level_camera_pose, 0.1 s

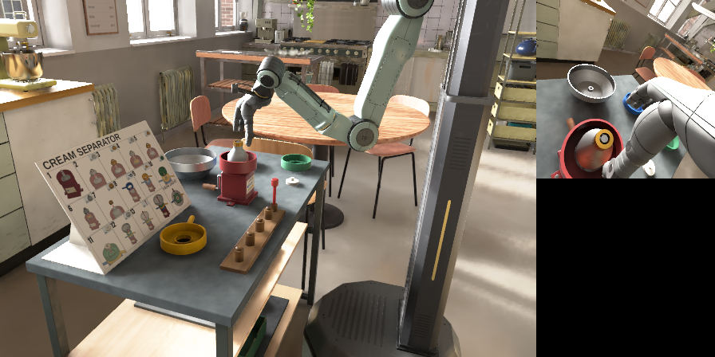R -72 387 1320, -13 99 1, -30 -5 95, 115, tips 19 -11 145, 27 125 147, 5 129 146, -16 134 141. Base. Camera 599, 1 38 93, 100 -3 0
R482597580487599501470495595115t500500500i500500500m500500500r500500500 B500500500

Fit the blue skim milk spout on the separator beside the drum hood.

R486598592487599503483495598115t500490497i500507498m500503500r500498501
